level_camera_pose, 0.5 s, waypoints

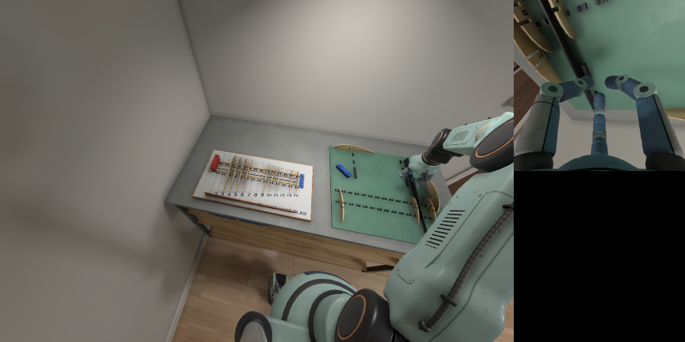R 671 644 391, 24 96 10, -54 5 84, 20, tips 0 -18 147, 16 9 146, -15 9 146. Base. Camera 737, 0 84 54, 100 0 0
R668661348524596510446505584020t500500500i500500500m500500500 B500500500

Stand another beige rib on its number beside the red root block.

R700663346517594530408504538020i500500501
